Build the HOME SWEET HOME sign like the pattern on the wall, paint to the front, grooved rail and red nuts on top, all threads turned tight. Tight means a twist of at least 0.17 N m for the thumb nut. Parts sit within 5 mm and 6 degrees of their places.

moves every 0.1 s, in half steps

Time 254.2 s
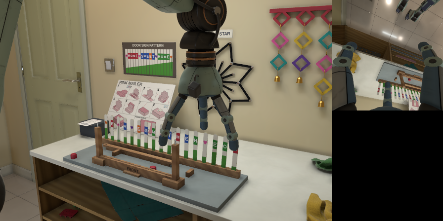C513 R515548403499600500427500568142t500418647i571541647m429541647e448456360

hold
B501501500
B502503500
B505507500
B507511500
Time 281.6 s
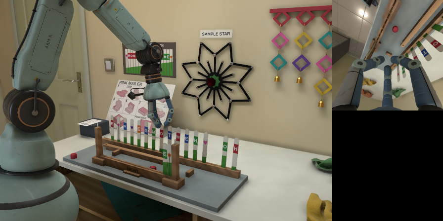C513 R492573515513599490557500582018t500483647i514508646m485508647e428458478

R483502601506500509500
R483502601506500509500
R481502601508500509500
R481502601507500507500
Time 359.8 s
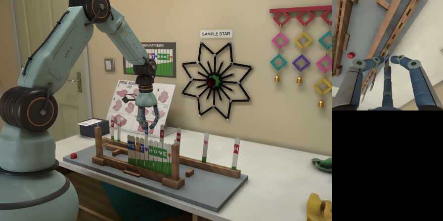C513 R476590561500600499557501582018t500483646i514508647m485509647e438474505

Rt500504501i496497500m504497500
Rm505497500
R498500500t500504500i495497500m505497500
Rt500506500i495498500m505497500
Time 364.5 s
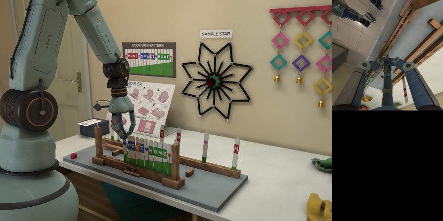C513 R458587521508599493556502583000t500491646i505503646m494503646e422457481

R502510498504500501500
R504510497
R504510497503500504500
R504510497
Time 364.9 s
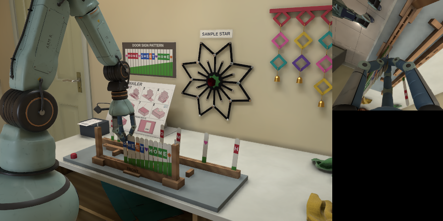C513 R458589520506600495556500583000t500491646i505503646m494503646e423457482

hold
Ri478483481m521483482
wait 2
Rt500511494i489491492m511491492
Rt500501500i499500500m501500500
Rt500498500i502501500m498501500
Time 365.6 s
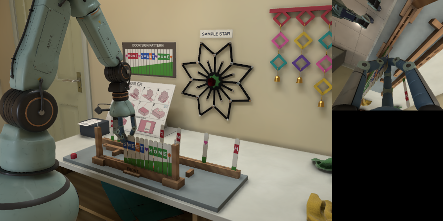C513 R458590520506600496556500583000t500490647i506504646m494504646e424458482

Rt500496500i503502500m497502500
Rt500493499i507503499m493503499
Rt500493499i508504500m493504500
Rt500496500
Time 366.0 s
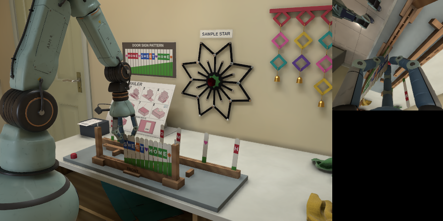C513 R458590520506600496556501583015t500483646i512508646m487507646e424458482

Rm497502501
R500490502t500501501
R502472502
R506452501500500502500
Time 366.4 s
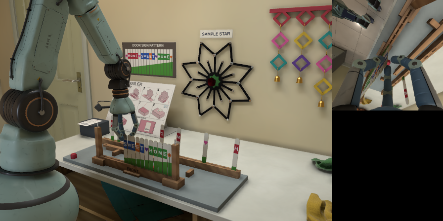C513 R459586520505600496556501583018t500483647i515509646m485509647e422457480

R516440499
R540446498
R573468500500502502500
R596488500
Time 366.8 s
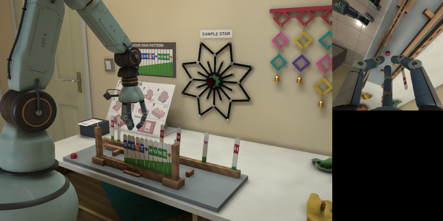C513 R467577520504600496556501583018t500483647i515509646m485509647e421456476

R604496500
R602500501502500500500
R602500501502500500500
R604500500
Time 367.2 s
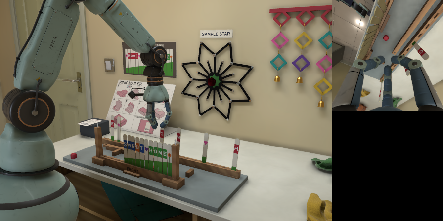C513 R492576520502600498557501582018t500483647i515509646m485509647e432460482

R604502500500500500500
R602502501
R600502501
R602502501502500500500
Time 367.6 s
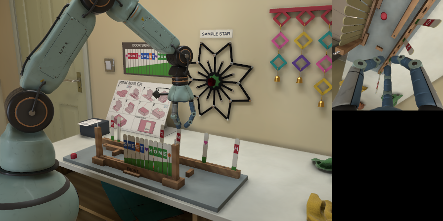C513 R514576521501600498557501582018t500483647i515509646m485509647e446468486

R602502501
R596512500500502500500
R584528500500502500500
R559542501502500500500
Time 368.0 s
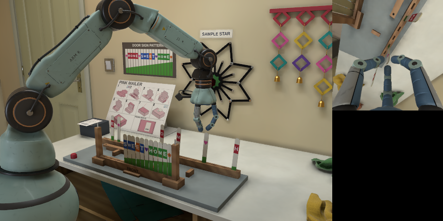C513 R533580521500600498557502582018t500483647i515509646m485509647e461480488

R527550501502500500500
R506548501502500500500
R498538500
R498522500
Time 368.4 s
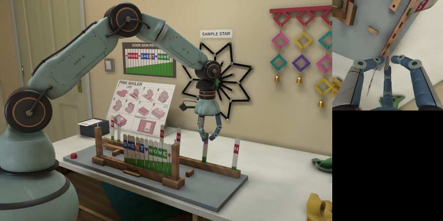C513 R535589521499600499557501582018t500483647i515509646m485509647e466486490

R500508500500500500500
hold
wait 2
R498498502t500506500i497498501m504497500
R498496502
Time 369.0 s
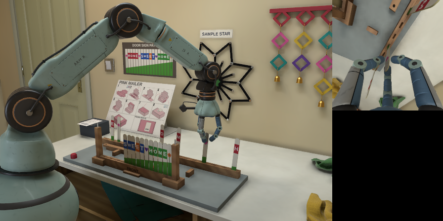C513 R535590521499600499557501582018t500483647i515509646m485509647e466486490

Rt500506500i496497500m504497500
Rt500506500i495497500m505497500
Rt500506500i495497500m505498500
R500498500t500501500i495497500m501500500
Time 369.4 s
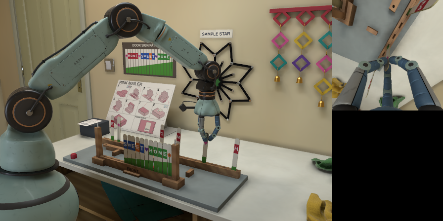C513 R535589521499600499557501582006t500491648i511506648m490506648e466486490

R500492500t500506497i493496496m507496496
R500484500t500514491i484490488m516490488
R502470500t500521486i477486481m525485481
R500458498t500522486i478485481m524484481
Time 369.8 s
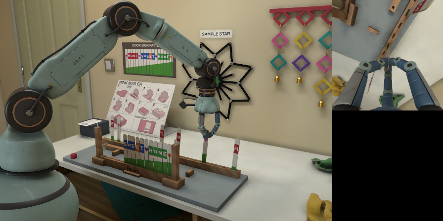C513 R535586521499600499557501582000t500493646i506505645m494505645e465484489

R481452496m522484482
R456454496i479485483
R428468506t500520487
R407486514i480485483
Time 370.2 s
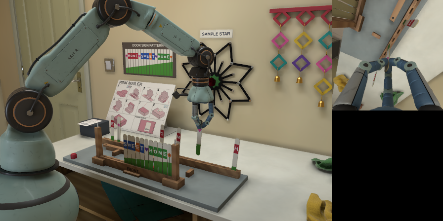C513 R526577521500600500557501582000t500493646i506505645m494505645e457476487

R400496519498500498500
R398500520m520483483
R398500520498500498500
R398500520498500498500
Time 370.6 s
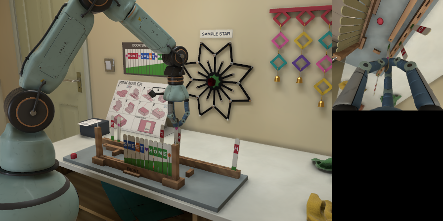C513 R504576525502600498557501582000t500493646i506505645m494505645e443466487

R398500520498500498500
R398502520
R398502520500502498500
R398502518i481484483m520482483
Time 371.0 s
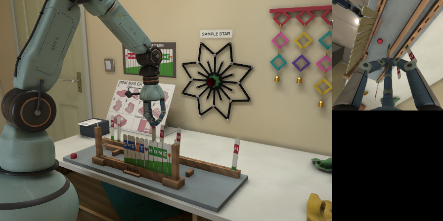C513 R482577529504600497558500582000t500493646i506505645m494505645e431461484

R396502512498500500500
R403504503498500500500
R415506492498500498500
R431510481
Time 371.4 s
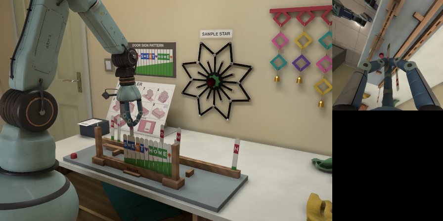C513 R462578529506600495558500582000t500493646i506505645m494505645e421457480

R452510475
R471510475i481484484m519482483
R485506485
R493502495
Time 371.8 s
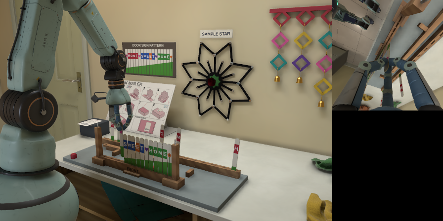C513 R454580525506600495558500582000t500493646i506504645m494504645e418455477

R498500498
hold
hold
R500502498498500498500t500522486i482484484m518481483
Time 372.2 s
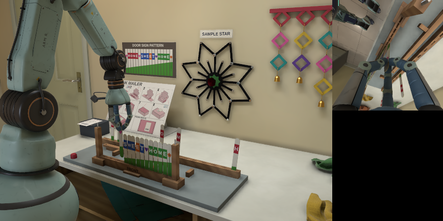C513 R454580524506600495558501582000t500493646i506504645m494504645e418455477

R501506494496500499500
R500508492496498499500
R501508494
R500510498
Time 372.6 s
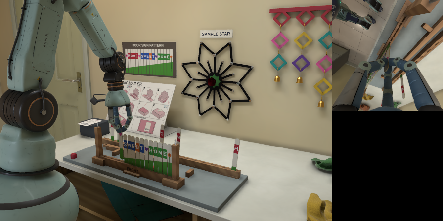C513 R454581523507599492557502582000t500493646i506504645m494504645e418456478

R500512500
R500512500i483484485
R500512500
R500512500
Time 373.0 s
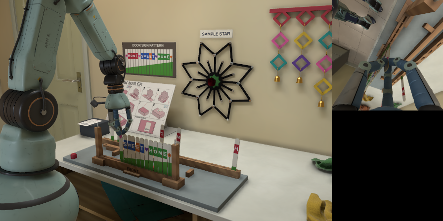C513 R454584523507599492557502582000t500493646i506504645m494504645e420456480

R500512500
R500510498m517481484
R500510498
R498512498502500498500
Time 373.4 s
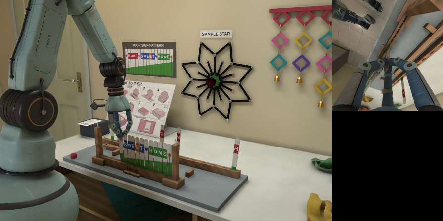C513 R454586523507599493557502582000t500493646i506504645m494504645e421457481

R497512496
R501510496502500500500i484484486m516480484
R504510497502500502500
R504510497503500504500
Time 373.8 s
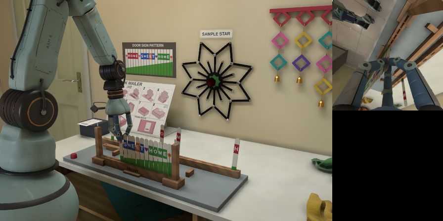C513 R454589522508600494557501582000t500493646i506504645m494504645e421457482

R504510497503500504500
R504508497
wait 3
Rt500513492i491491493m510490492
Rt500501499i499499499m501499499
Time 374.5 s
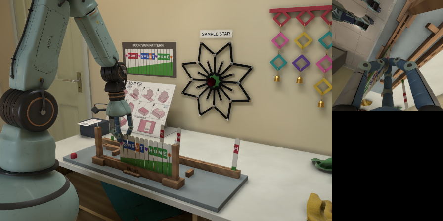C513 R455590522506600495557501582000t500492646i507504645m494504645e422458483

Rt500498500i502501500m498501500
Rt500496500i503502500m497502500
Rt500493500i507503500m493503500
Rt500492500i508504501m492503501
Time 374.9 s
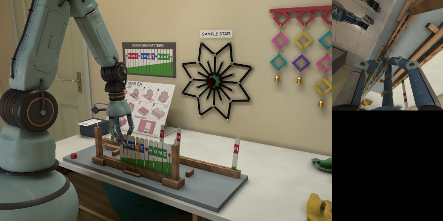C513 R455590522506600495557501582010t500486647i511507645m489507645e423458483

Rt500495500i507503501
Ri502501501m497501501
R500490502
R500472502
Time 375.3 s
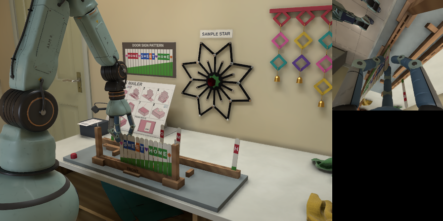C513 R455589522506600495557501582019t500483647i515509646m485509646e422458482

R499454506500500502500
R497440515
R489444537
R479466569500500502500
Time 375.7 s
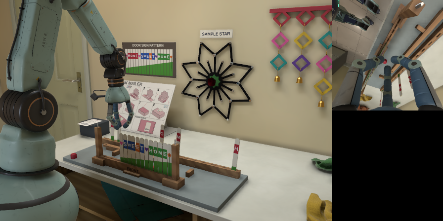C513 R453577528505600496557501582018t500483647i514509646m485509647e417455477

R474484595
R471496603502500502500
R469500604503500504500
R471502601
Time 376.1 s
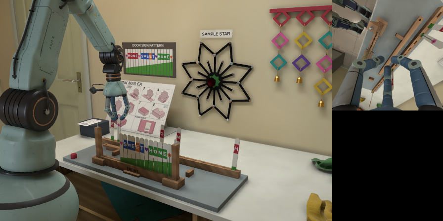C513 R447576547504600496557501582018t500483647i514509646m485509647e420459488

R471502601502500502500
R471502601502500502500
R469500604503500504500
R469500604
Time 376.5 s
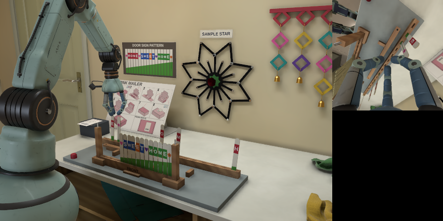C513 R440576572502600496557502582018t500483647i514509646m485509647e421466502

R472508599504500501500
R475522590504500501500
R479538569
R490552534502500502500
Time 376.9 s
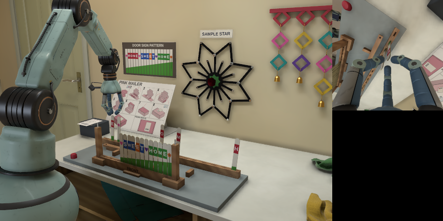C513 R435582589501600497557501582018t500483647i514509646m485509647e420475516

R498552509503500504500
R502540498
R502526498502500502500
R500512500
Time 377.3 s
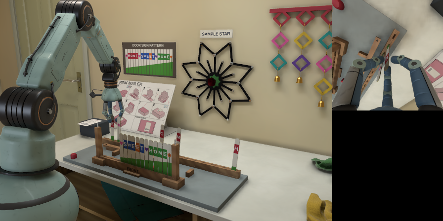C513 R435589589500600499557501582018t500483647i514509646m485509647e421479520

hold
hold
Rt500505500i496497500m504498500
hold
Rt500505500i496497500m504497500
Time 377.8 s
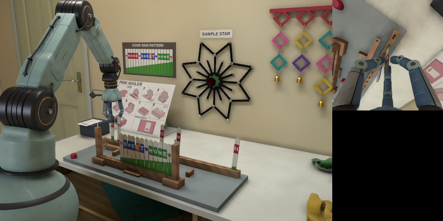C513 R435589589500600499557501582013t500486647i512507647m487508647e421479520

Rt500505500i496497500m504497500
Rt500505500i496498500m504497500
Rt500505500i495498500m505498500
Rt500503499i496498498m504498498
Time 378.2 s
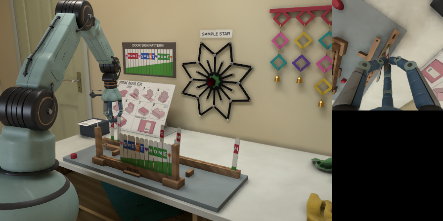C513 R435589589500600499557501582004t500491647i509506648m491506648e421479519

Rt500510494i486491491m514492491
Rt500518488i478486482m522486482
Rt500520486i476485480m524485480
Rt500520487m522485482
Ri478485482
hold
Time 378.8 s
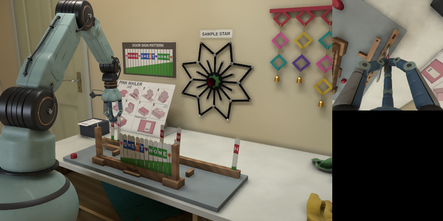C513 R435589589500600499557501582000t500492645i505504645m494504645e421479520

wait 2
R500492500
R502484500
R502470498
R503458495i479484482m521485483
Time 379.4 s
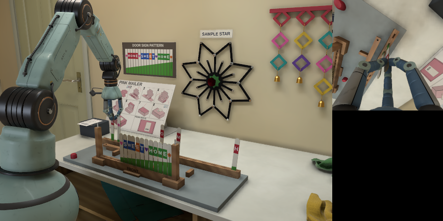C513 R435586589500600499557501582000t500492645i505504645m494504645e421477518

R506452478
R510452455500500498500
R518468427
R527486407498500498500
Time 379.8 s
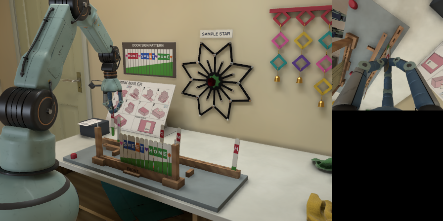C513 R437577580501600499557500582000t500492645i505504645m494504645e421470508

R533498398495500497500
R534502400i479483482m520484483
R534502400497500496500
R533502398497500494500
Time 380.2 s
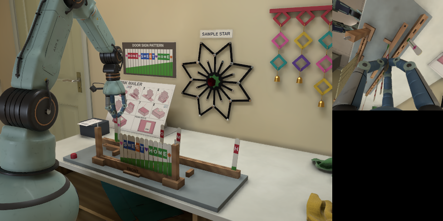C513 R445577558503600498557500582000t500492646i505504645m494504645e421462494

R531504398495500495500
R530506401
R522506412495502497500
R512508424
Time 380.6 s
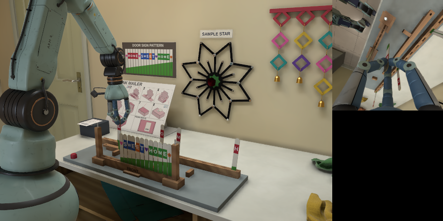C513 R451578537505600496558500582000t500492646i505504645m494504645e419457483

R501510441497500496500i480483483m519484484
R492510459
R492506477
R496502491
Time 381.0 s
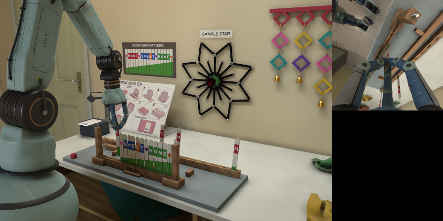C513 R450580527507600495558500582000t500492646i505504645m494504645e417455478

hold
hold
R500502500
R500504498498500500500
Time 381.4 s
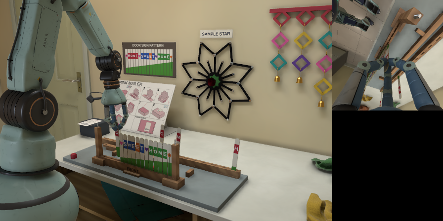C513 R450580527507600495558500582000t500492646i505504645m494504645e417455478

R497508496498498500500
R497510496
R500510498t500521487i481483483
R500510500
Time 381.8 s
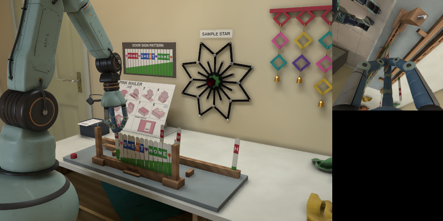C513 R450582526507600494557501582000t500492646i505504645m494504645e418456479

R500512500
R500512500m518484485
R500512500
R500512498
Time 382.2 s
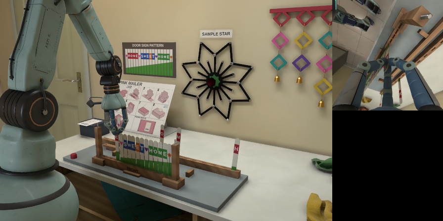C513 R450585526507600494557501582000t500492646i505504645m494504645e419456481

R500512498
R500510498
R498510498502500500500i482482483
R499510496
